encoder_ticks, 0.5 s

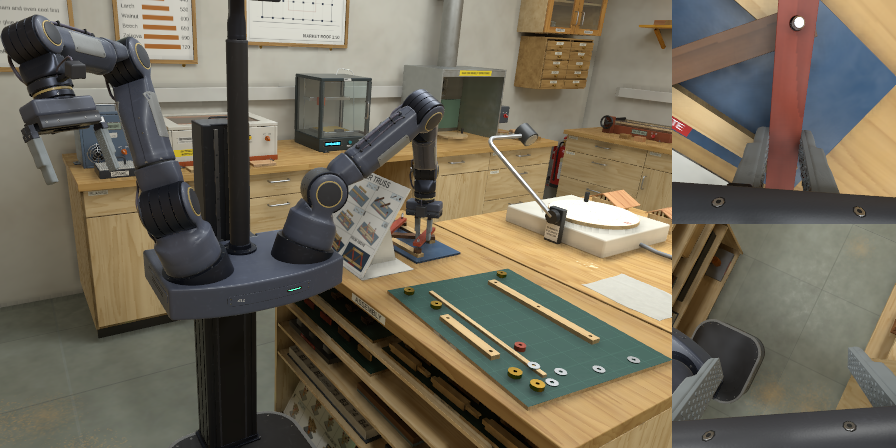R joints 25 -25 -7 95 2 89 -66, 255 -389 441, 35 20 -91, 50 -86 0, 110. L joints 72 33 -44 94 45 48 -12, -28 642 61, 5 3 -100, 83 55 6, 25. Torso joints 589. Base. Camera 1236 -487 675, -80 50 -33, 51 86 4
2336,1762,1965,3126,2069,3059,1296,110,2872,2424,1543,3119,2557,2594,1915,25,589,0,0,2048

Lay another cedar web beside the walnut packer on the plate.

2336,1762,1965,3126,2069,3059,1296,110,2856,2457,1534,3102,2539,2589,1950,13,589,0,0,2048
